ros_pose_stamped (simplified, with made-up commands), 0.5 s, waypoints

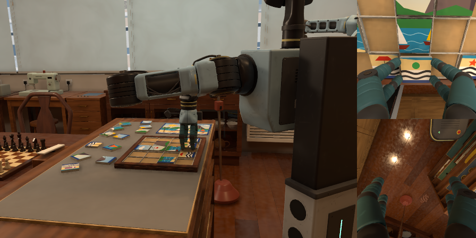R 412 -411 265, 0 0 -100, 0 100 0, 112, tips 19 -66 131, 19 66 131, -19 66 131, -19 -66 131. L 326 211 52, 0 0 -100, 82 -57 0, 50, tips 19 32 130, 19 -35 131, -19 -34 131, -19 33 131. Base. Camera -648 709 397, 88 -41 -22, -43 -90 -2
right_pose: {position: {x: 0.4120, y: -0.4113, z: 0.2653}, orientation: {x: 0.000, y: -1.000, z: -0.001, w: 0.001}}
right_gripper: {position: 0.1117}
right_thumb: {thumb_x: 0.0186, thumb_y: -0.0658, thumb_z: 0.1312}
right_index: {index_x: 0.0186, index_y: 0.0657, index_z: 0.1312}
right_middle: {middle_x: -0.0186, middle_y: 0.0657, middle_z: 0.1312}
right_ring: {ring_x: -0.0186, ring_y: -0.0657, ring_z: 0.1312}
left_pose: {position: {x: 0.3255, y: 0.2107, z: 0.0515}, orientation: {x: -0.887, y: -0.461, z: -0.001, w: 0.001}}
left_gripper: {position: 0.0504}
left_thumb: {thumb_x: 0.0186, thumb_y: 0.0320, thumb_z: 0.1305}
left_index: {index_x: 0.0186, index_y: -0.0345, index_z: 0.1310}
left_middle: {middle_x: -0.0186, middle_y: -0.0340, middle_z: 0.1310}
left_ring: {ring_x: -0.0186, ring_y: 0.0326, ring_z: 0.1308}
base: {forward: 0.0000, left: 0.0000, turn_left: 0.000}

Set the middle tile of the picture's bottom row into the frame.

right_pose: {position: {x: 0.4121, y: -0.4117, z: 0.2651}, orientation: {x: 0.001, y: -1.000, z: 0.000, w: 0.000}}
left_pose: {position: {x: 0.3230, y: 0.2125, z: 0.0451}, orientation: {x: -0.888, y: -0.459, z: -0.003, w: 0.002}}
left_gripper: {position: 0.0482}
left_thumb: {thumb_x: 0.0186, thumb_y: 0.0331, thumb_z: 0.1305}
left_index: {index_x: 0.0186, index_y: -0.0356, index_z: 0.1310}
left_middle: {middle_x: -0.0186, middle_y: -0.0351, middle_z: 0.1310}
left_ring: {ring_x: -0.0186, ring_y: 0.0336, ring_z: 0.1309}
